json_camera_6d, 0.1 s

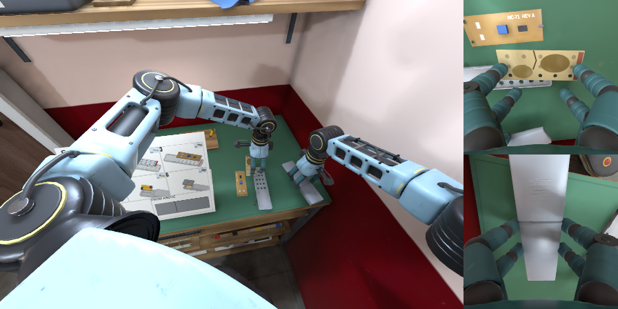R 265 97 647, 0 64 77, -93 28 -22, 42, tips 18 -29 131, 19 29 131, -19 29 131, -19 -29 131. L 99 37 695, 0 64 77, 3 -77 64, 79, tips 19 47 131, 19 -48 131, -19 -34 131, -19 34 131. Base. Head 31 50. Camera 624, 0 -63 -77
{"right": {"position": [0.265, 0.097, 0.647], "rotation": [0.356, 0.721, -0.594, -0.934, 0.277, -0.223], "gripper": 0.042, "thumb": [0.018, -0.029, 0.131], "index": [0.019, 0.029, 0.131], "middle": [-0.019, 0.029, 0.131], "ring": [-0.019, -0.029, 0.131]}, "left": {"position": [0.099, 0.037, 0.695], "rotation": [-1.000, -0.020, 0.016, 0.026, -0.771, 0.636], "gripper": 0.079, "thumb": [0.019, 0.047, 0.131], "index": [0.019, -0.048, 0.131], "middle": [-0.019, -0.034, 0.131], "ring": [-0.019, 0.034, 0.131]}, "base": [0.000, 0.000, 0.000], "head": [0.548, 0.881]}

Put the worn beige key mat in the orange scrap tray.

{"right": {"position": [0.265, 0.097, 0.647], "rotation": [0.356, 0.720, -0.595, -0.934, 0.277, -0.223], "gripper": 0.027, "thumb": [0.018, -0.002, 0.122], "index": [0.019, -0.015, 0.107], "middle": [-0.019, -0.016, 0.106], "ring": [-0.019, 0.015, 0.107]}, "left": {"position": [0.078, 0.022, 0.707], "rotation": [-0.998, -0.053, 0.044, 0.069, -0.769, 0.636], "gripper": 0.064, "thumb": [0.019, 0.038, 0.131], "index": [0.019, -0.036, 0.131], "middle": [-0.019, -0.035, 0.131], "ring": [-0.019, 0.035, 0.131]}, "base": [0.000, 0.000, 0.000], "head": [0.547, 0.880]}
